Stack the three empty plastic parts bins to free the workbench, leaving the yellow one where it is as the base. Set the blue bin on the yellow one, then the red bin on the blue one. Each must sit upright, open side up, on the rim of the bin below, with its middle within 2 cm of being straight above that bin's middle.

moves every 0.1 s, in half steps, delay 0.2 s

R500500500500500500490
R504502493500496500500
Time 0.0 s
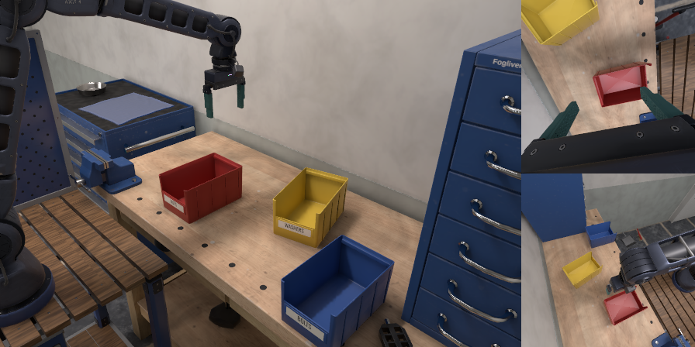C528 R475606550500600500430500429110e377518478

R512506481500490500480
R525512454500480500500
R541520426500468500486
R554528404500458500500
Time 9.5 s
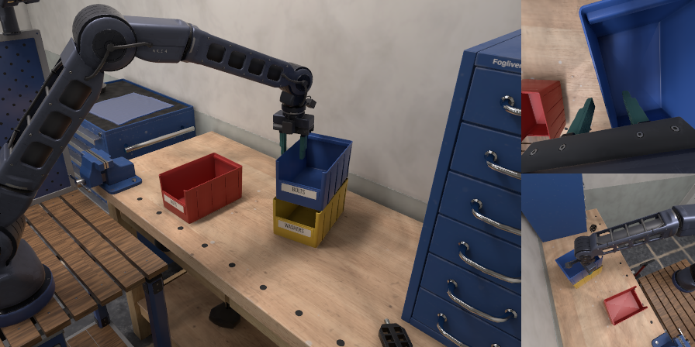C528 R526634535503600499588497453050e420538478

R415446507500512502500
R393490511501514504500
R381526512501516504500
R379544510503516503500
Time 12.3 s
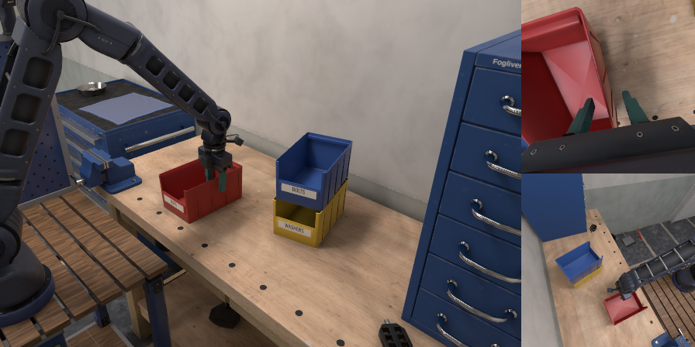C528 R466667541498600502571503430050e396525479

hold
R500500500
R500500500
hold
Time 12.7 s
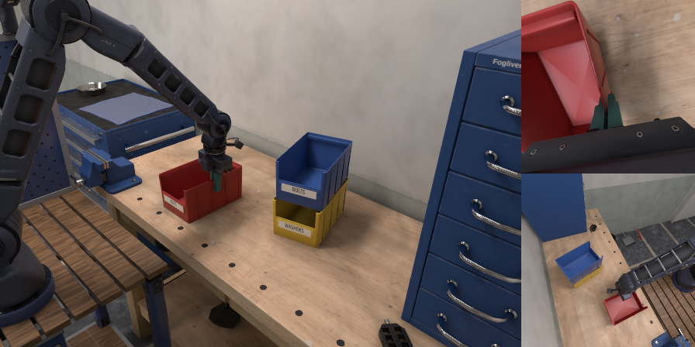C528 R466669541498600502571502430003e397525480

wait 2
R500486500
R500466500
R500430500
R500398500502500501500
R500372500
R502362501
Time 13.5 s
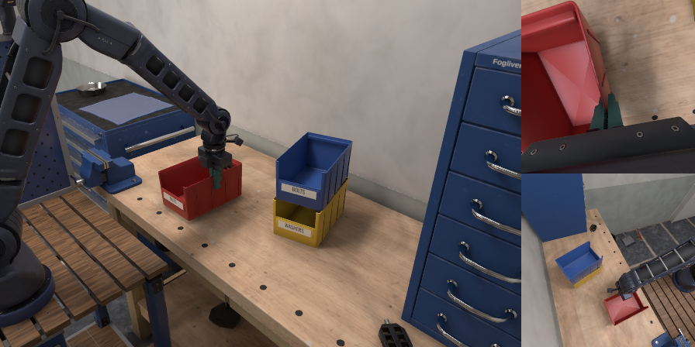C528 R466665541498600501572502430003e395524479

R504360501
R510360499
R517362496
R525364494500498500500e463486485
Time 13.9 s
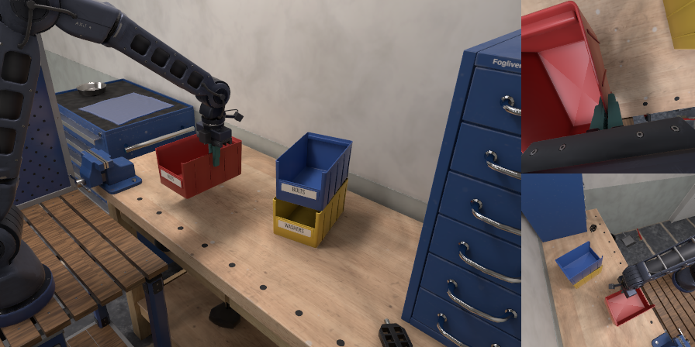C528 R466643541498600502572503430003e384519473

R537368491e477492489
R549374490502496500500e490496494
R566382483502496501500
R582394481502494501500
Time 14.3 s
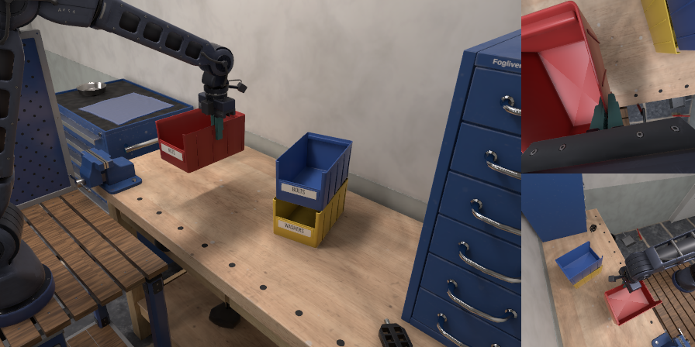C528 R470620540498600501572502431003e377516470

R597410477500492500500
R611428474500492500500
R622450469500490500500
R628466469502490500500
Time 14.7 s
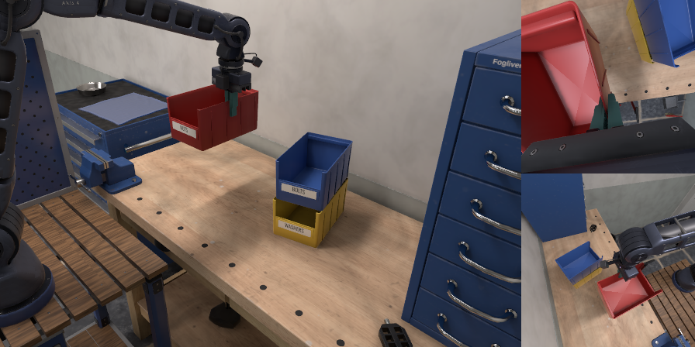C528 R482602537498600502575503434003e381517469

R632482468502490500500
R632492468502490500500
R634498468500490500500
R634500468500490502500
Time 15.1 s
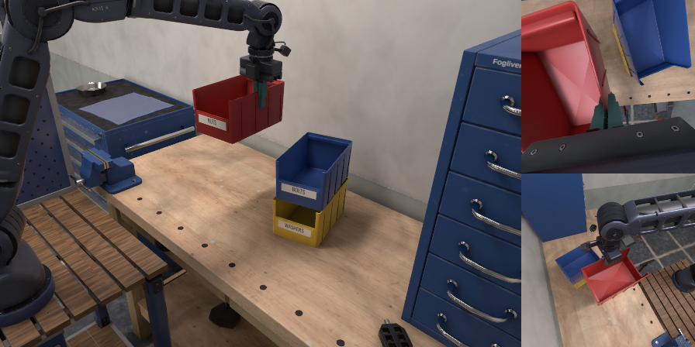C528 R503595532498600501579503438003e395523471

R633500470502490501500
R634502468502490500500
R632504468502490500500
R630510469500490500500
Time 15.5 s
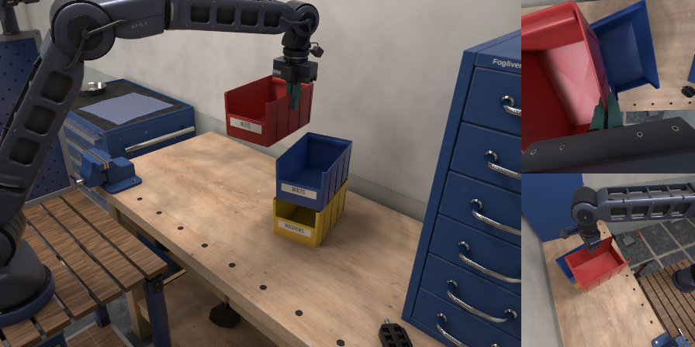C528 R526595527497600501582503443003e414533473

R620518469500492500500
R603524474500492500500
R572526482
R543526491
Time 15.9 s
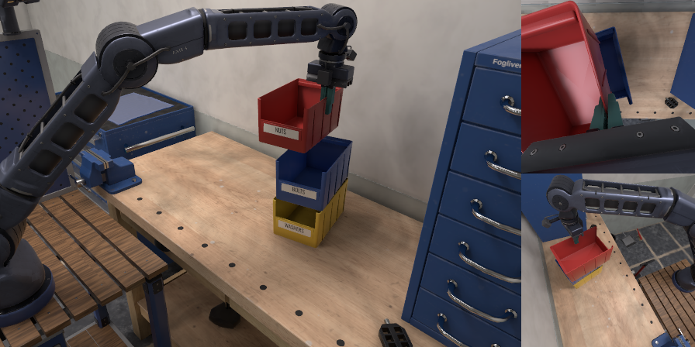C528 R548596521497600501585503448003e433549475

R518516497
hold
R500500500502500501500
hold
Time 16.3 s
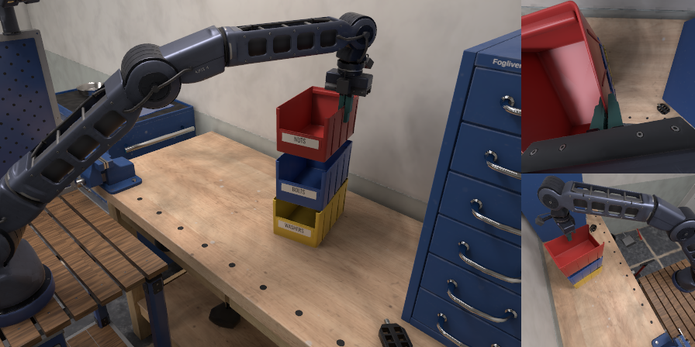C528 R558601519498600501587502450003e442559477

hold
hold
R498506500
R498518500
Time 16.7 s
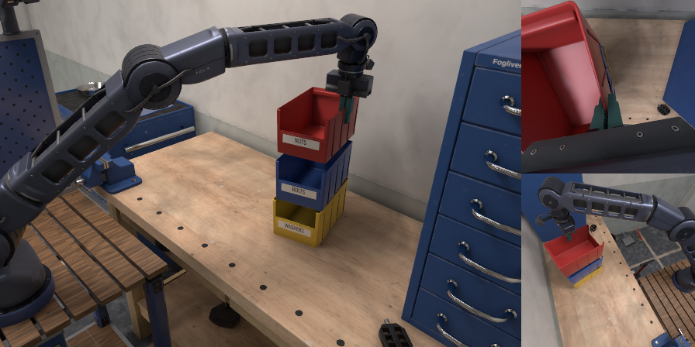C528 R558601519498600501587503450003e442559476

R498524500
R500526500
R500518500
R500514500500500500540
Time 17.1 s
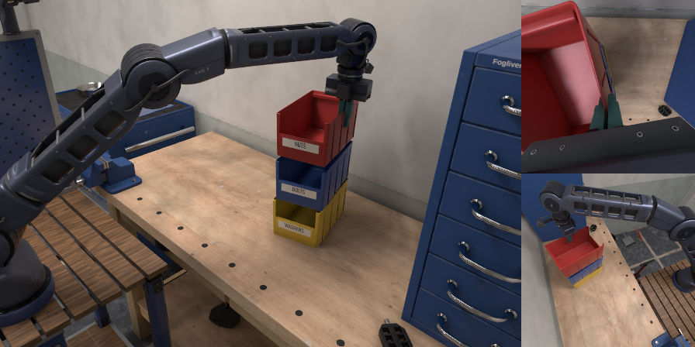C528 R558604519498600501587503450003e442558476

R498506500500500500540
R498500500500500500540
R500500500500500502540
R500500500500500502540
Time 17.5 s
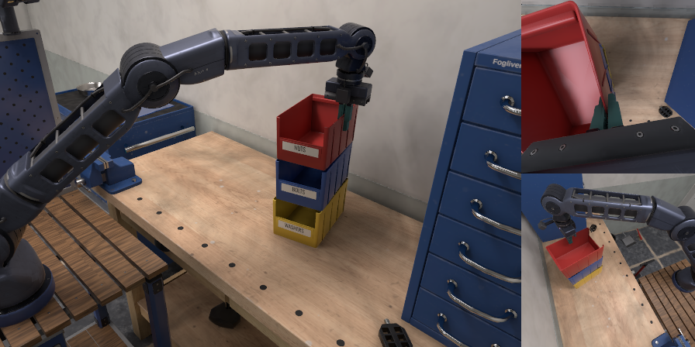C528 R558606519498600501587502450003e442558476

R500500500500500500522
hold
hold
hold
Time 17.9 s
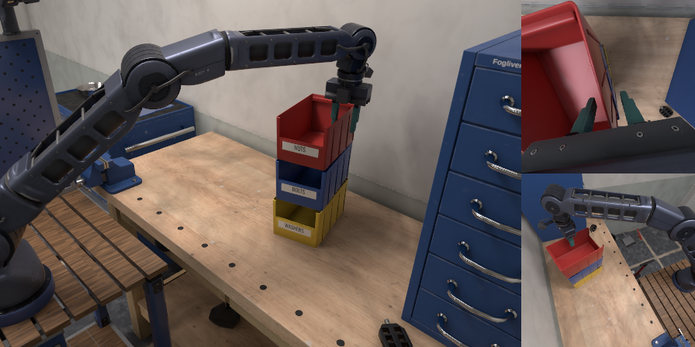C528 R558606519498600501587503450043e442558476

hold
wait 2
R500486500
R500470500
R500438500
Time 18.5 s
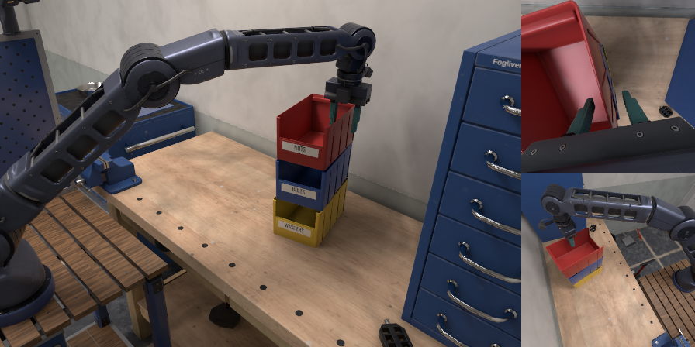C528 R558606519498600501587502450050e442558476

R498414500500500502540
R484394496500500500540
R469392491500500500540
R447394485500500500540
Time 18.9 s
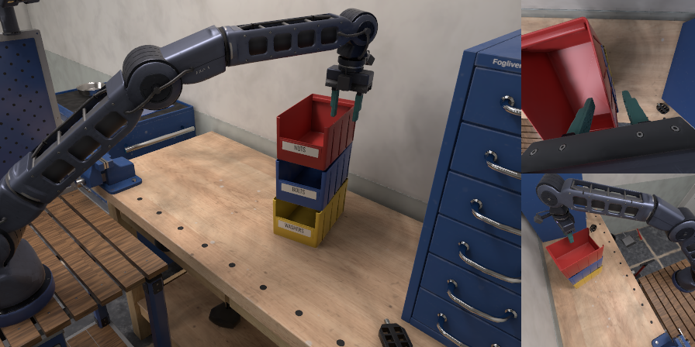C528 R558598519498600501587503450050e443559477

R433404480500500500540
R424422476500500500526
R426440476e422420477
R439460480
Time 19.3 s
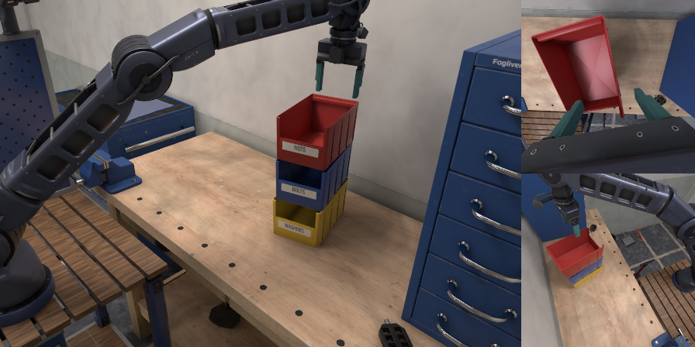C528 R549579516498600502587502450090e438554476

R457474486
hold
R491494496
hold
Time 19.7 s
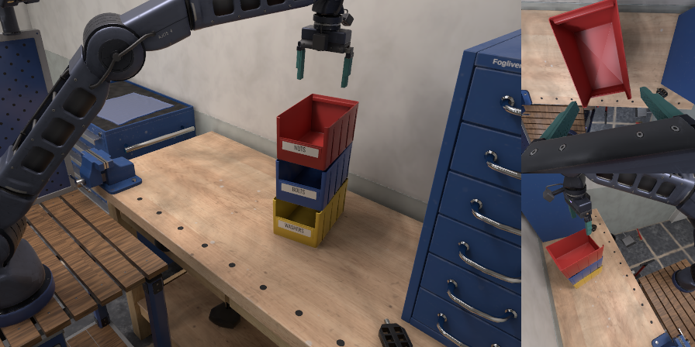C528 R540572513498600502587502450110e426542472

hold
hold
hold
hold
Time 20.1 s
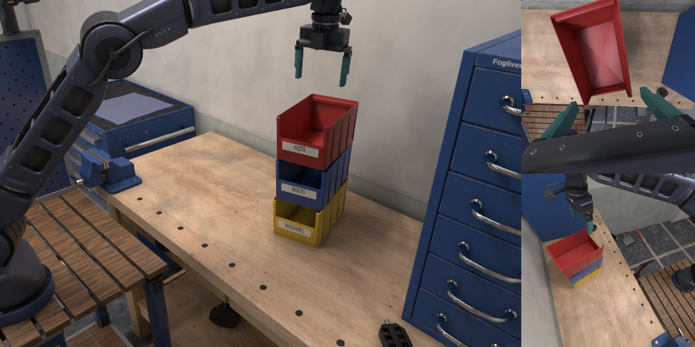C528 R539572513498600501587503450110e425541472

hold
hold
hold
hold
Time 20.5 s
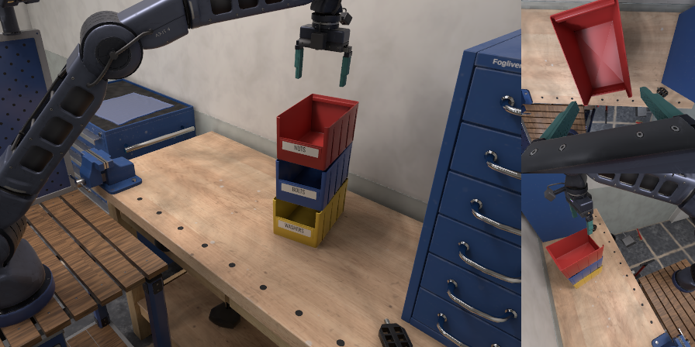C528 R539572513498600501587503450110e425541472

done
